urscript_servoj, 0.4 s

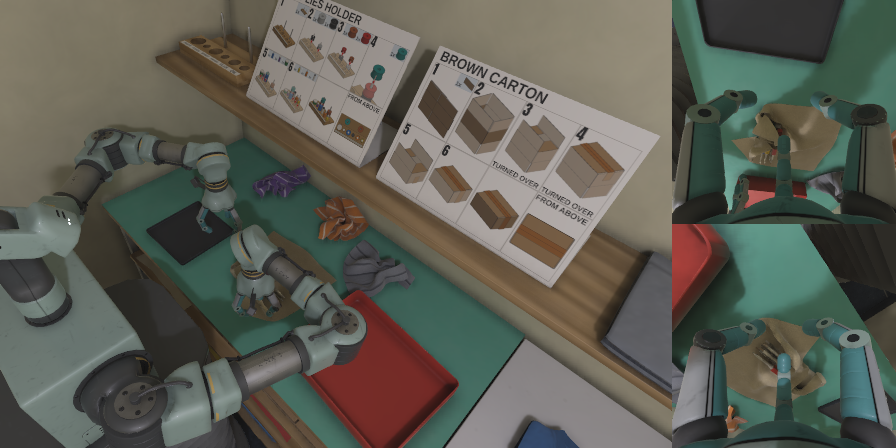R joints 82 20 -84 116 -136 119 129, 397 -35 81, 0 -1 -100, -28 96 0, 49, tips 0 -32 147, 28 16 147, -28 16 147. L joints 90 46 -87 106 -126 114 63, 485 234 119, 0 0 -100, 76 65 0, 70, tips 0 42 147, 37 -21 147, -37 -21 146. Torso joints 294. Base. Camera 47 -579 1043, 53 46 -71, 70 -71 6
servoj([1.4317, 0.3468, -1.4700, 2.0304, -2.3676, 2.0721, 2.2538]) # right
rq_move(168) # right
set_thumb([0.000, -0.032, 0.147]) # right
set_index([0.028, 0.016, 0.147]) # right
set_middle([-0.028, 0.016, 0.147]) # right
servoj([1.5774, 0.8049, -1.5160, 1.8522, -2.2076, 1.9846, 1.1003]) # left
rq_move(130) # left
set_thumb([0.000, 0.042, 0.147]) # left
set_index([0.037, -0.021, 0.147]) # left
set_middle([-0.037, -0.021, 0.146]) # left
set_torso([0.294])
set_base([0.000, 0.000, 0.0000])

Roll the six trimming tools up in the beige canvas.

servoj([1.3782, 0.2056, -1.4830, 1.9535, -2.4388, 2.0791, 2.4036]) # right
rq_move(144) # right
set_thumb([0.000, -0.039, 0.147]) # right
set_index([0.035, 0.020, 0.147]) # right
set_middle([-0.034, 0.019, 0.147]) # right
servoj([1.5886, 0.8590, -1.5328, 1.8043, -2.1990, 1.9728, 1.0052]) # left
rq_move(129) # left
set_index([0.038, -0.021, 0.147]) # left
set_middle([-0.038, -0.022, 0.147]) # left
set_base([0.000, 0.000, 0.0004])
